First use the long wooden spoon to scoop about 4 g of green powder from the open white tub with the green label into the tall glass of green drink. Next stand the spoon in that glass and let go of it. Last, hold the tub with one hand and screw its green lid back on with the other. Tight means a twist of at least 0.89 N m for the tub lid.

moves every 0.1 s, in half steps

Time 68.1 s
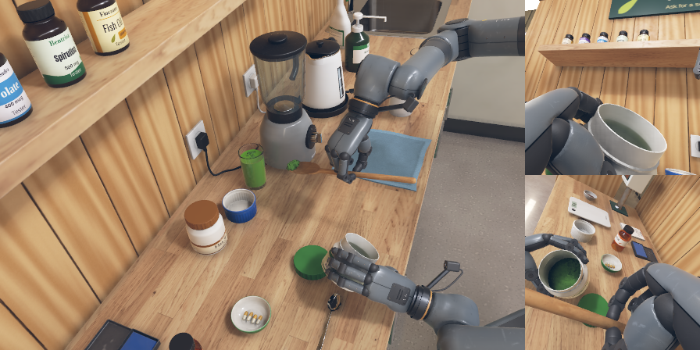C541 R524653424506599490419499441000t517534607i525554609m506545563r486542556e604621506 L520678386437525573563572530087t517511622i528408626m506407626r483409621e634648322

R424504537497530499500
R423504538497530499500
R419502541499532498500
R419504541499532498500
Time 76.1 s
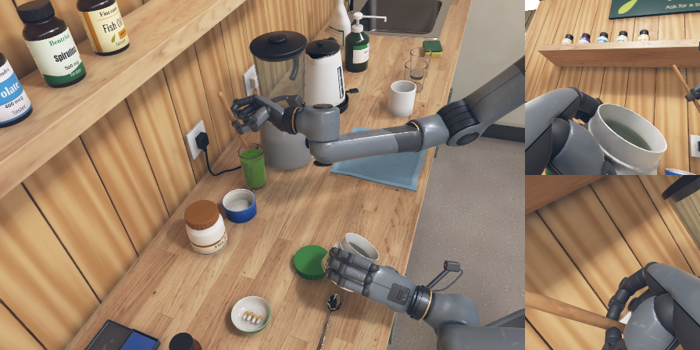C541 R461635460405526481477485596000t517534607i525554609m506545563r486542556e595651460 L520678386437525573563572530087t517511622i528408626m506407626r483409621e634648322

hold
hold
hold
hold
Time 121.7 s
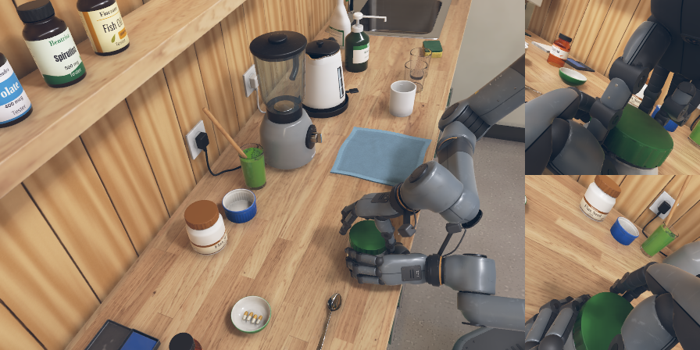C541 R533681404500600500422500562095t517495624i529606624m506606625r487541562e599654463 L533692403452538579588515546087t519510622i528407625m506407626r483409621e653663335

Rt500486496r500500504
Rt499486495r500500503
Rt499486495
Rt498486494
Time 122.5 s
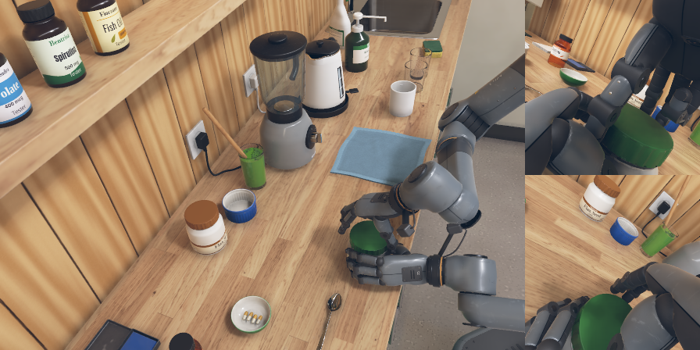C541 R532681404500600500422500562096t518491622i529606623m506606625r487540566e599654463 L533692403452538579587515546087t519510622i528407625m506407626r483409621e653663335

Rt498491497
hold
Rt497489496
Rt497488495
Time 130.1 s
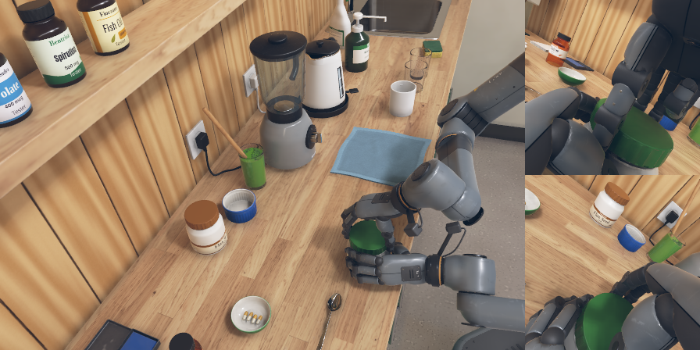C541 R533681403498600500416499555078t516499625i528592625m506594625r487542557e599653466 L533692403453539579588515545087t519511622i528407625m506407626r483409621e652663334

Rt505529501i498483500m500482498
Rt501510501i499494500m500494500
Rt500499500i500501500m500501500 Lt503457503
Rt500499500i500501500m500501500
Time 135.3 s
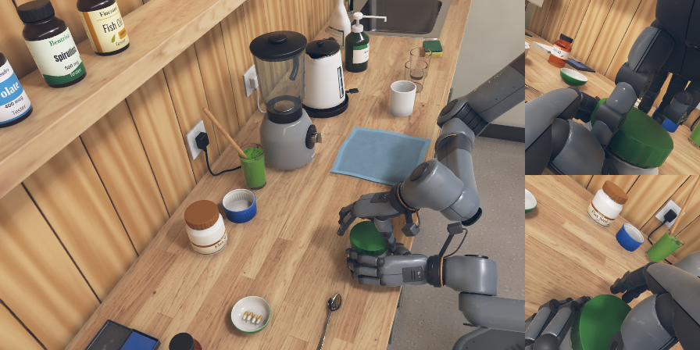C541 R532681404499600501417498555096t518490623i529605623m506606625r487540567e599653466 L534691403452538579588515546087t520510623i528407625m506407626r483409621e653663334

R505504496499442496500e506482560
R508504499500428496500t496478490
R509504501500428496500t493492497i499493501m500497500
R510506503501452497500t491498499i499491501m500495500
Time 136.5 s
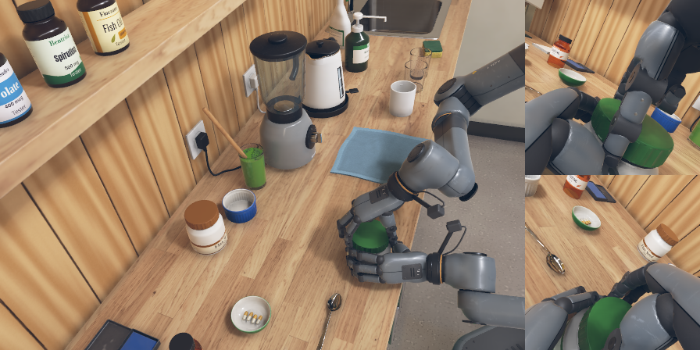C541 R533681403499600500400499505079t523497625i527589624m506595625r487540567e601648481 L533692404451538579587516547087t520511623i528407625m506407626r483409621e653664336

Rt495521502i499489501m500490500r500500498
R501508504500498500500t497537500i499481500m500483499r500500497
R501508504500500500500t498542498i498478499m500480498
R500508504502508499500m500479497r500500497
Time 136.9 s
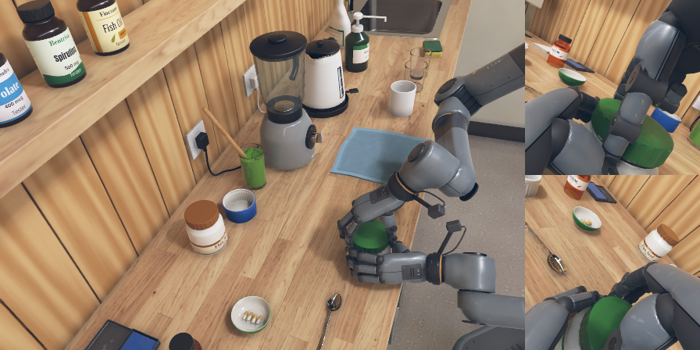C541 R533681403499600499400500505075t522500625i527589625m506594625r487540564e601648481 L533692404451538579587516547087t520511623i528407625m506407626r483409621e653664336

R498510505502520499500t498539497i498478498r500500497
R498510505502534499500e496512474
R498510507502546499500r500500497e494514462
R500508506502550499500t502539497
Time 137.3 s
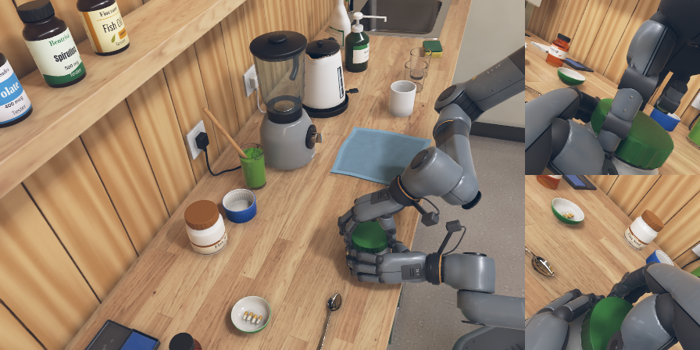C541 R533681402499600499404499527074t519501625i527588625m506594624r487540561e600650475 L533691404452538579588515546087t519511622i528408625m506407626r483409621e653663335

R500508506502550499500
R502508506502542499500t503539498r500501498
R504508505501532497500
R504506505501518497500
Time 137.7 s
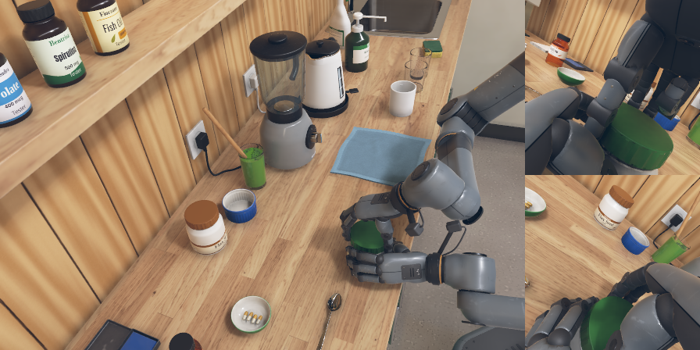C541 R532681403498600500415499552074t521501625i527589625m506594624r487541559e599653466 L533692404452538579588515545087t518511622i528408625m506407626r483409621e653663335

Rt502539498r500501499
hold
Lt503456503
Rt501529500i498483500m500483499r500501499
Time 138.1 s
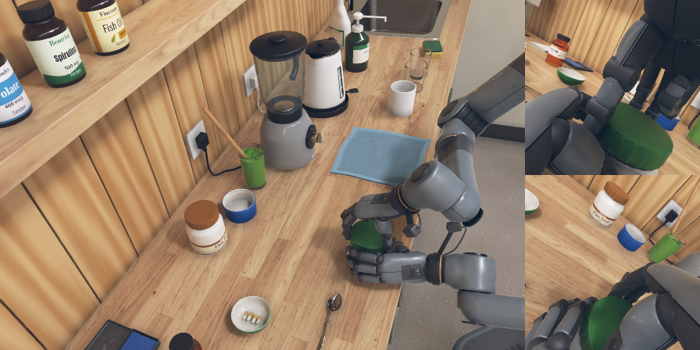C541 R532681403499600500417499556074t522501625i527589625m506594624r487542557e599653465 L534692404452538579588516545087t518511622i528408625m506407626r483409621e653663335

Rt500510501i499494500m500494500r500500499
Rt500499500i500501500m500501500r500499500
Rt499499500i500501500m500501500r500499501
Rt499498500i500501500m500501500
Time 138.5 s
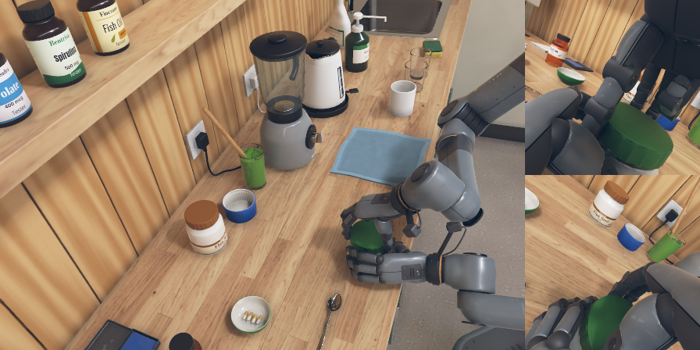C541 R533682403499600500417499556079t523499625i528592624m506597624r487541557e599653465 L533692404452538579588516545087t518511622i528408625m506407626r483409621e653663335

Rt499498500i500501500m500501500 Lt504456503
Rt498495499i500505500m500506500r500500502
Rt496492498i501513499m500511501r500499505
Rt493490497i501513498m500509500r500499505
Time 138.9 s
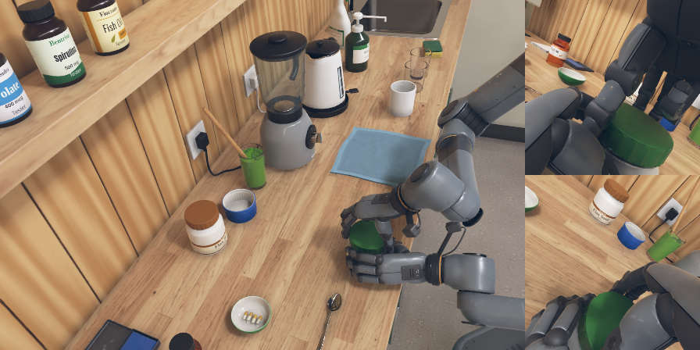C541 R533682403500600500417500556090t523495624i528600625m506603625r487541560e599653465 L533692404452538579588515546087t521511622i528407625m506408626r484410621e653663335

Rt492489496i501507499m500503500r500499506
Rt491488496i500501500
Rt491488495i500499501r500500503
Rt490488495r500500502 Lt500456503
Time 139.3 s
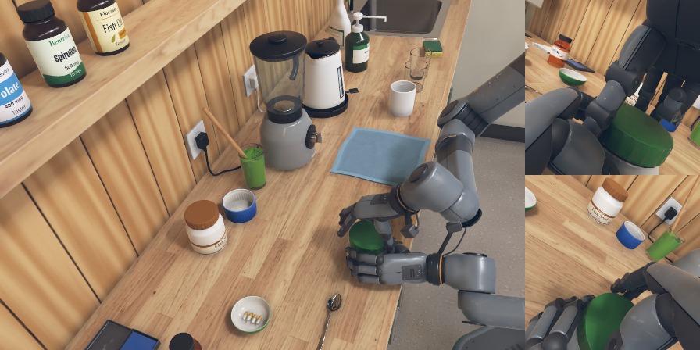C541 R532682404499600500418499557096t521492624i529606623m506606625r487540565e599653465 L533692404451538579587516546087t521511623i528407625m506408626r484410621e654664336

Rt490487494
Rt489487494
Rt489486493
Rt489486493
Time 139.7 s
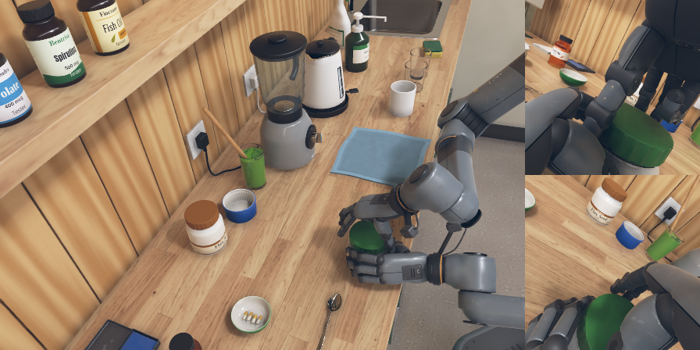C541 R532682404499600500418499558096t519491623i529606624m506606625r487540567e599653465 L533692404451538578587516547087t521511622i528407625m506407626r484410621e654664337

Rt489485493
hold
Rt488484492
Lt499456503
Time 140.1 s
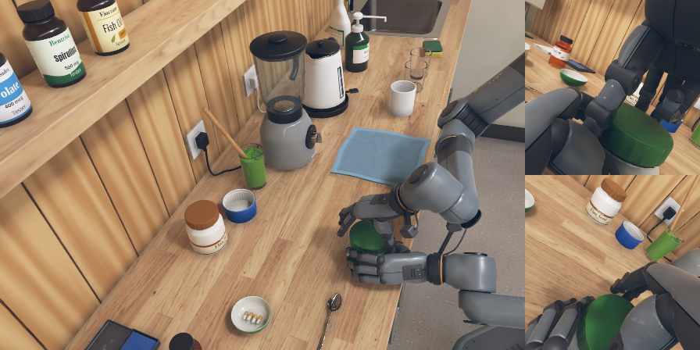C541 R532682404499600500418499558096t518490623i529606624m506606625r487540567e599653465 L533692404451538578587516547087t521511622i528407625m506407626r484410621e654664337

Rt488484492
Rt488484491
Rt488483491
hold
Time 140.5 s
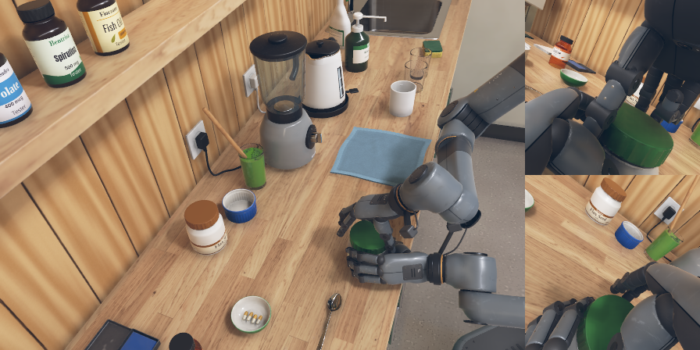C541 R532682404499600500419499558096t518489623i529606624m506606625r487540567e599653465 L533692404450538578587516547087t520511622i528407625m506407626r484410621e655664337

hold
Rt488483490
Rt488482490
hold
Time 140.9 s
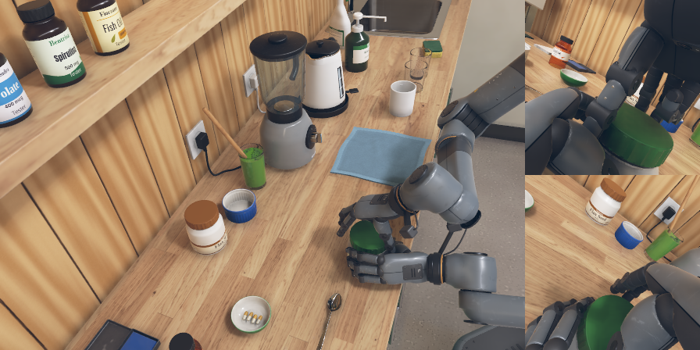C541 R532682404498600500419499558096t518489622i529606624m506606625r487540567e599653465 L533692404450538578587516547087t520511622i528407625m506407626r484410621e655664338

hold
Rt487482490
hold
hold
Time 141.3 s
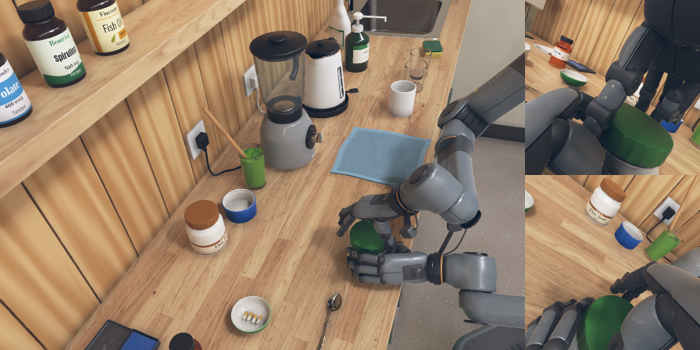C541 R532682404498600500419498558096t517489622i529606624m506606625r487540567e599653465 L534692404450538578587516547087t520511622i528407625m506407626r484410621e655664338

hold
Lt498456503
hold
hold
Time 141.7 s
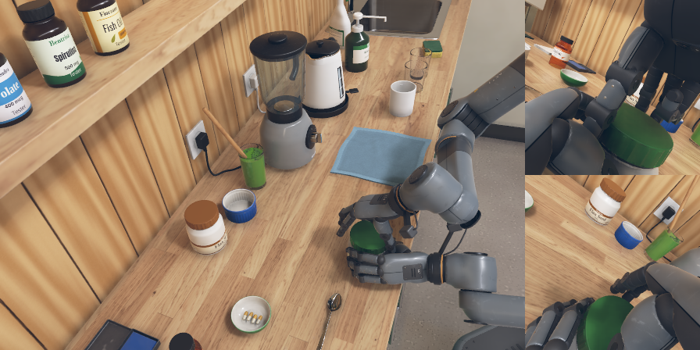C541 R532682404498600500419498558096t517488622i529606624m506606625r487540567e599653465 L534692404450538578587516547087t519511622i528407625m506407626r484410621e655664338

hold
hold
hold
hold
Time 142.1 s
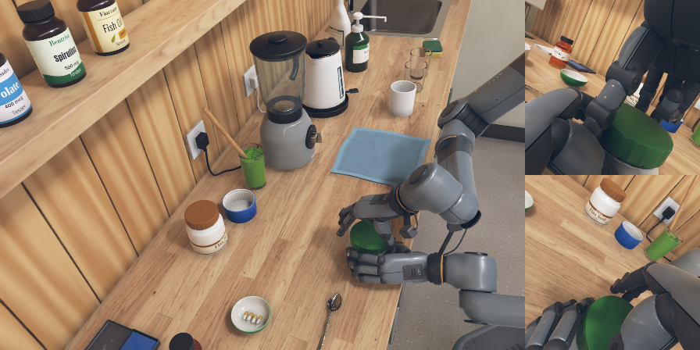C541 R532682404498600500419498558096t517488622i529606624m506606625r487540567e599653465 L534692404450538578587516547087t519511622i528407625m506407626r483410621e655664338

hold
Rt488483491
Lt500456503
hold
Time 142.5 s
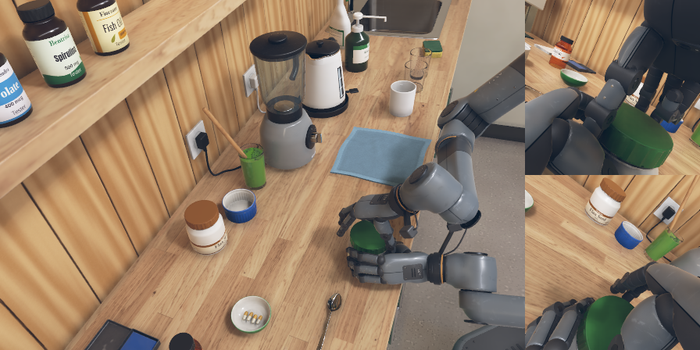C541 R532682404498600500419498558096t517489622i529606624m506606625r487540567e599653465 L534692404450538578587516547087t519511622i528407625m506407626r483410621e655664338

hold
hold
Rt488484491
hold
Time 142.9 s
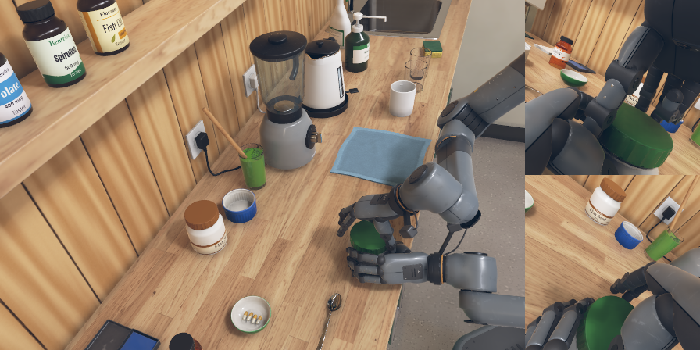C541 R532682404499600500419499558096t517488622i529606624m506606625r487540567e599653465 L534692404450538578587516547087t519511622i528407625m506407626r483410621e655664338

hold
R507500497499492498500
R506500500499476496500
R507500502500456496500
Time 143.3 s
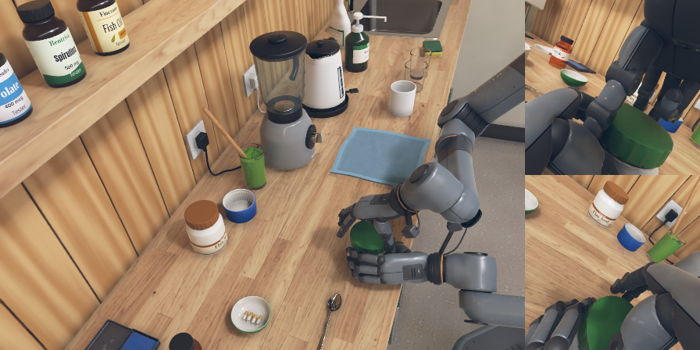C541 R532682403498600500416499554096t518490623i529606624m506606625r487540567e599653466 L534692404450538578587516547087t519511622i528407625m506407626r483410621e655664338

R510498505500436496500t487482490e506478573
R514498508500422496500e510468588
R512500510502418495500t483479489e514464587
R512504510503424497500t481477488e516462575
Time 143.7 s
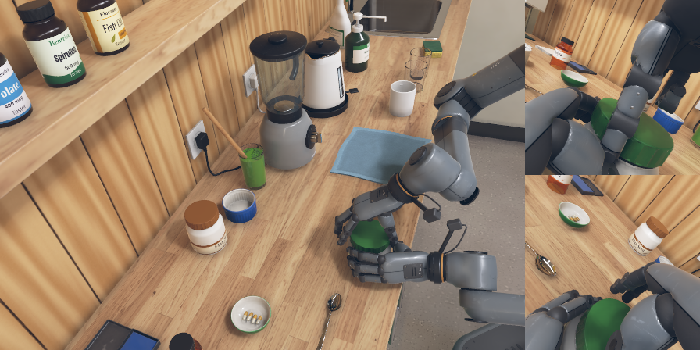C541 R533681404500600501400500508096t512483620i529606624m506606625r487540567e600648481 L533692403449538577586516549087t520511622i528407625m506407626r483410621e655665339

R503500503499440498500t497495497
R497500499497456499500t508508505i499493501m500497500
R499500498498476501500t511513507i499491501m500495500
Rt508513506m500495500
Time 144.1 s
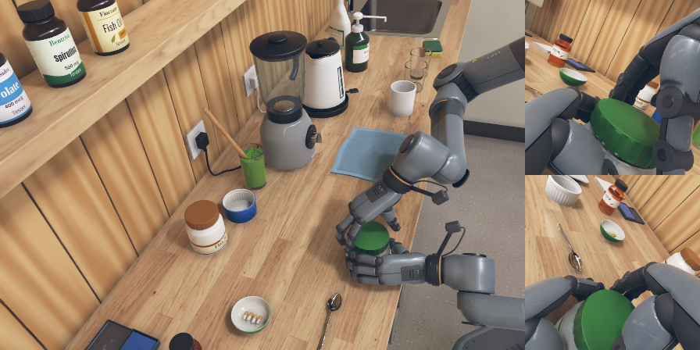C541 R533681404499600500403499475096t513484620i529601624m506604625r487540567e602642489 L533691403452538579587515546087t519511622i528407625m506407626r483409621e653663336

Rt504509503i499493500m500495500
R500500500i499493501m500495500
Rt500506501i499492501m500495500
Rt500506500i499492501m500495500 Lt501457503
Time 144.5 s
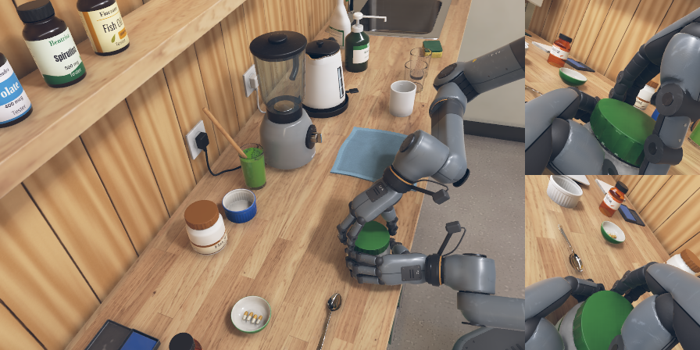C541 R533681404499600500403499475086t517494624i528596624m506598625r487540567e602642489 L533691404452538579587515546087t519511622i528407625m506407626r483409621e653663335

Ri500498500m500495500
Rt500502500m500501500
Rt500514502i499491501m500493500r500500499
Rt501530501i499482501m500485499r500500497 Lt502457503
